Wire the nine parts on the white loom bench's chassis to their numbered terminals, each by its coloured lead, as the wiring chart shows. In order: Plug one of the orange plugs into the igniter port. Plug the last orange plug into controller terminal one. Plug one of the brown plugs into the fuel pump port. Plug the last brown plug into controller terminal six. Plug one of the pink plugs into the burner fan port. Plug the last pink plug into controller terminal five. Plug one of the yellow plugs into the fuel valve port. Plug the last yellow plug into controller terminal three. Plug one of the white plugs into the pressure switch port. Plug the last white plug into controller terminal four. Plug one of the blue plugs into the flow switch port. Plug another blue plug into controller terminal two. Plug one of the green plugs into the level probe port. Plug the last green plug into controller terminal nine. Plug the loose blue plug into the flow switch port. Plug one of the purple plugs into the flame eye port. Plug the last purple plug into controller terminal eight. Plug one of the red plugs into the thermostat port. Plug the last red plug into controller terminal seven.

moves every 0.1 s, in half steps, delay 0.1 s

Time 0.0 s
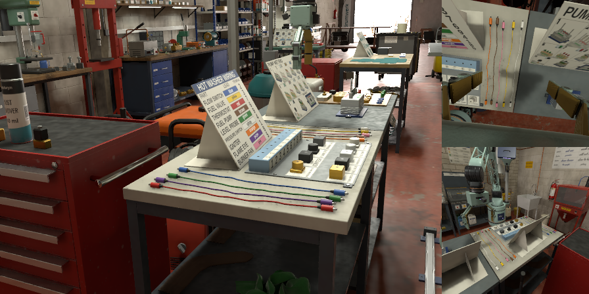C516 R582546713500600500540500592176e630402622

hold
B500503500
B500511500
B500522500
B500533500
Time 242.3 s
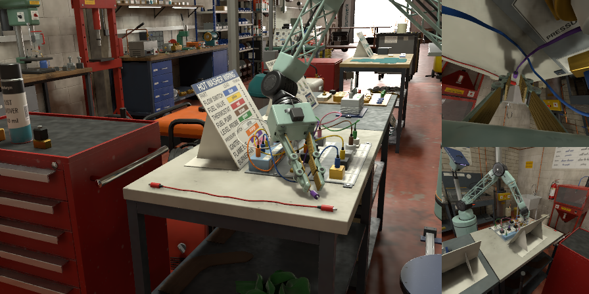C516 R558602527517562423598500521026e609453606

R500508497
R500504497500500500500
hold
R501504499500500500474
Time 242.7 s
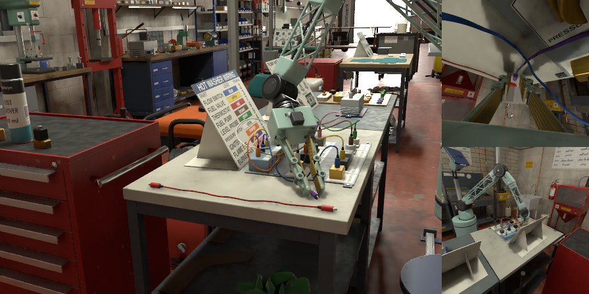C516 R558603526517562423598500521026e609454606

hold
hold
hold
hold
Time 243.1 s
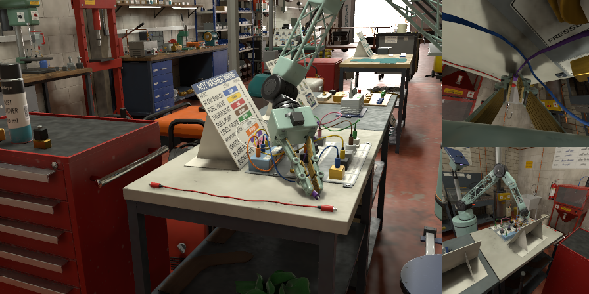C516 R558603526517561423598500521014e609454606

hold
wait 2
R500478503
R500452508
R503426514501500501500
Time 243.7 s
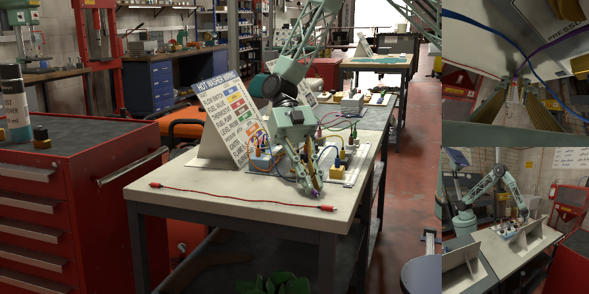C516 R558598527516561423598500521014e611450607

R502416515504498501500
R505410518507496504500
R504410522510492507500
R503412527516490509500
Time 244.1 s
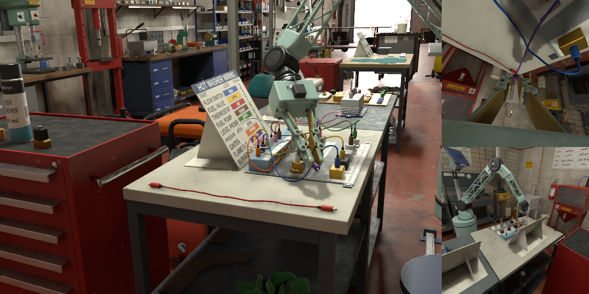C516 R559580531515566426597503523014e624437610

R501414531519490512500
R503414538523488516500
R503418544526486516500
R504422552528486517500
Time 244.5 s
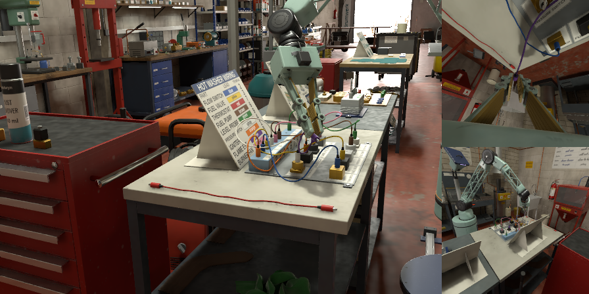C516 R559562539513577438595509531014e639424613

R503428559528486517500
R504432569528488517500
R501440576530488517500
R501448585530486517500
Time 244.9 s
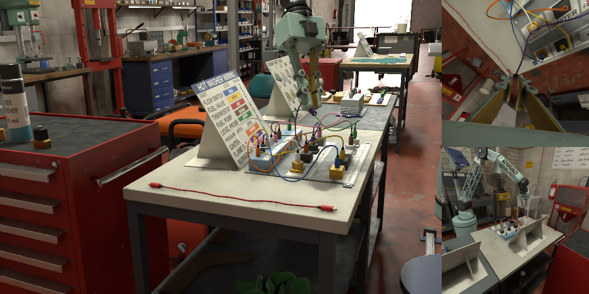C516 R560548553506589454590515541014e655414616

R500458592532486518500
R502468599532486518500
R500476603533486520500
R499486608533486520500
